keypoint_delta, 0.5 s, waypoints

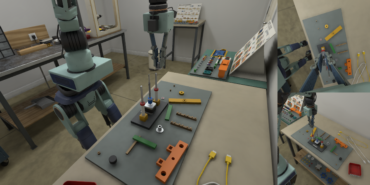R 66 239 605, 1 100 0, 84 -1 -54, 14. Base. Camera 475, -4 53 84, 100 7 0

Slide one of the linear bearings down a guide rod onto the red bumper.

R488512495507500491485500505 B500500500
